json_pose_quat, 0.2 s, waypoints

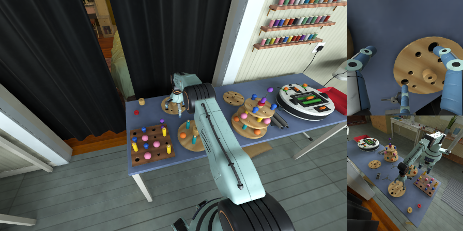R 639 -210 36, 0 0 -100, 97 -25 0, 130, tips 0 -73 147, 63 36 147, -63 36 147. Base. Camera 40 170 745, 58 -34 -74, -51 -86 0
{"arm": {"position": [0.639, -0.210, 0.036], "rotation": [0.001, 0.792, 0.610, 0.000], "gripper": 0.130, "thumb": [0.000, -0.073, 0.147], "index": [0.063, 0.036, 0.147], "middle": [-0.063, 0.036, 0.147]}, "base": [0.000, 0.000, 0.000]}

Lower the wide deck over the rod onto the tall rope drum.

{"arm": {"position": [0.640, -0.210, 0.022], "rotation": [0.002, 0.792, 0.610, 0.000], "index": [0.063, 0.037, 0.147], "middle": [-0.064, 0.037, 0.147]}}
